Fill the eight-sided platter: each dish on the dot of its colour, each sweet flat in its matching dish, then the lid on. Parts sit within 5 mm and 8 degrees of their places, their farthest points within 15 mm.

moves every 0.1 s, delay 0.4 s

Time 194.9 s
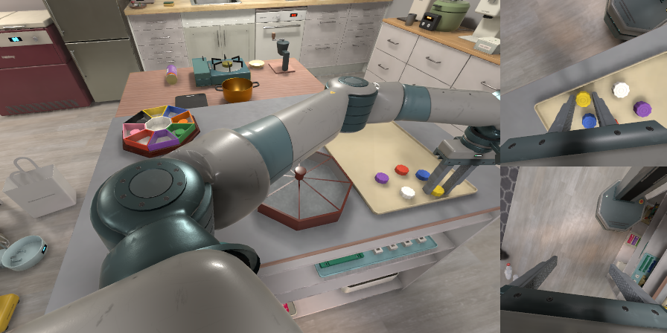C543 R632563188500600500453500588128e592493113 L636632360500600500400500501041e550562362 E562544

hold
hold
hold
hold
L499489500
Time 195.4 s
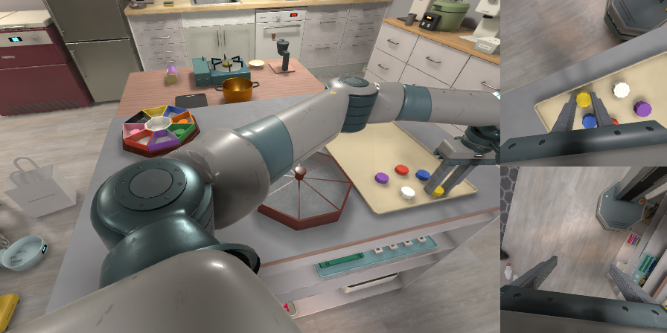C543 R632563188500600500453500588128e592493113 L636632360500600500400500501035e550562362 E562544

L498477501
L493461503
L485452506
L471454512500502500500e476477523
L456465519500503500500e461483532
L439479526499506500500e445490541
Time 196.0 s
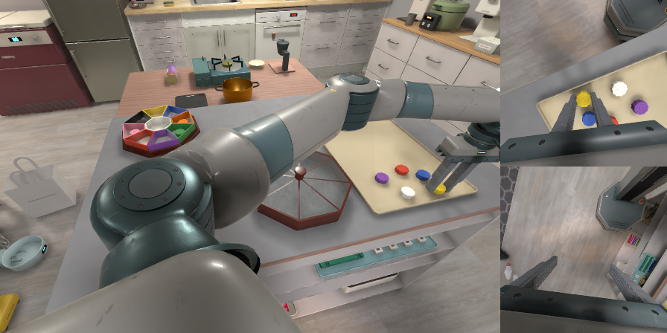C543 R632563188500600500453500588128e591493113 L635628360500600500400500501035e550560362 E562544

L428490530499508500500
L421496533499510501500
L418499533499512501500
L418500533499513501500
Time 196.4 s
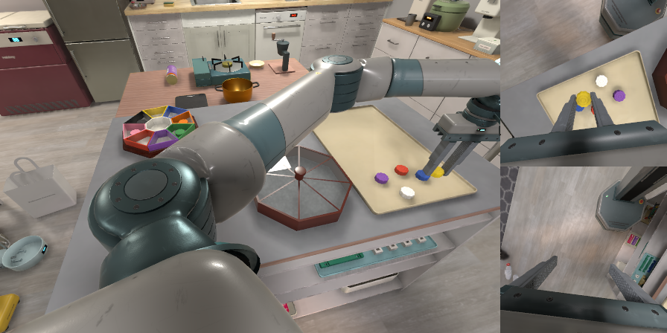C543 R632564188500600500453500588128e592493113 L626615364500600501400500503035e543553369 E562544

L418500533500513501500e422502528
L418500534500513501500e422500521
L418500534500513501500e421499516
L418500534499514501500
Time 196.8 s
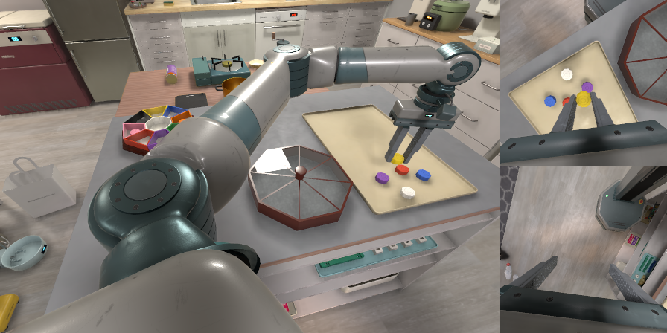C544 R632563188500600500453500588128e592493113 L601613375501600500401501514035e519553382 E562544

L418499533499514501500
L418499533499514501500
L419499533500513501500
L419499533500513501500
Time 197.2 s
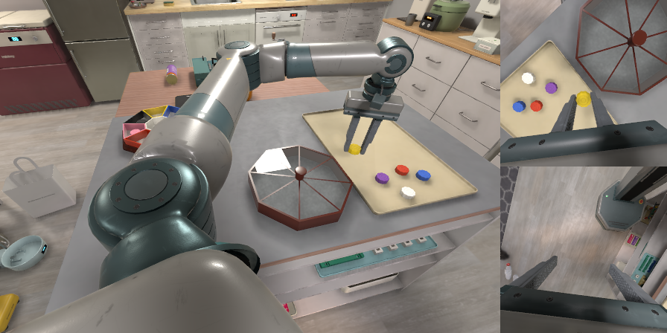C544 R632563188500600500453500588128e592493113 L575613386501600501404501529035e493553390 E562544

L419499533500513500500
L419499533500513500500
L419499533500513500500
L419499533500514501500
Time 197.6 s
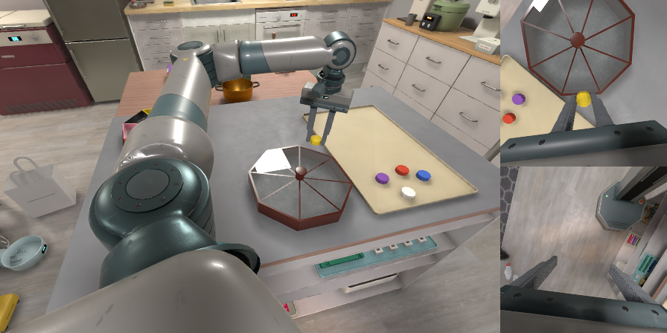C544 R632563188500600500453500588128e592493113 L548613397500600500410500544035e466554391 E562544

L419499533500514501500
L420499533501513501500
L420499532501513501500e451499475
L420498532501513500500e456500476
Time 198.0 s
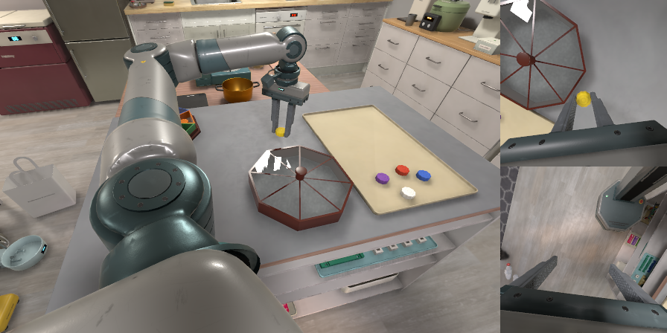C544 R632563188500600500453500588128e593493113 L522614408501600499418501557035e442553386 E562544

L419498532500514500500e461502476
L419499533500514500500
L419500533500514501500
L419499533501513501500
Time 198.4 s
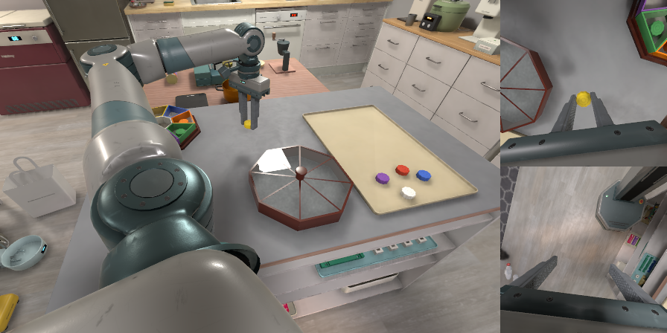C544 R633563188500600500453500588128e593492113 L495613419500600500427500569035e423552378 E562544

L420498532501513501500
L419498532501513501500e485500488
L419498533501513501500e491501492
L420499533501512501500e496502496
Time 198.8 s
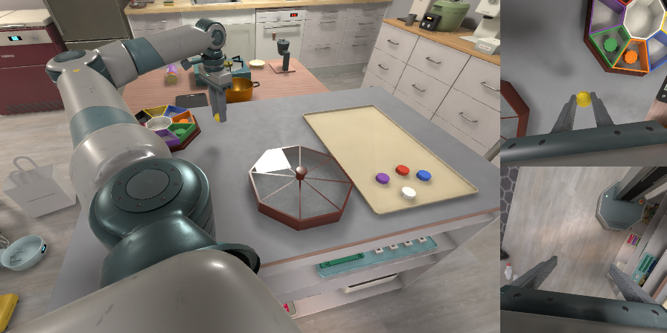C544 R633563189500600500453500588128e593493113 L469613430501600499439501579035e411552370 E562544

L420499533501511501500
L421499532501508501500
L423499531501506501500
L432502527
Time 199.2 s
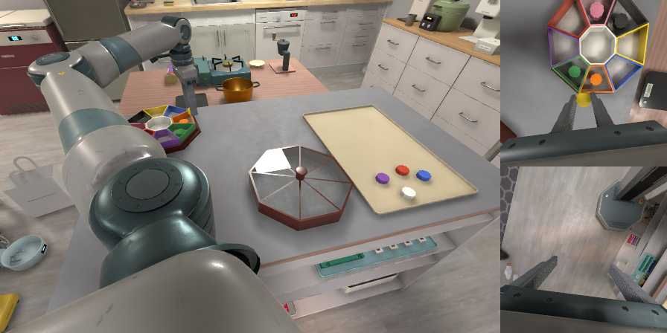C543 R633563189500600500453500588128e593493113 L442613441501600499451501587035e406552365 E562544

L445508523501502501500
L463515515
L479520509
L490515504
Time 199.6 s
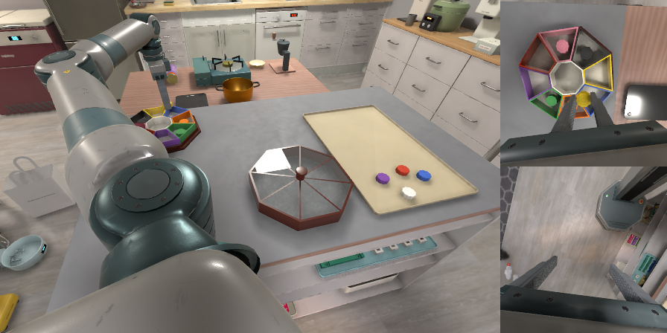C544 R633563189500600500453500588128e593493113 L416614452501600499460501592035e408552367 E562544

L496508502
hold
hold
hold
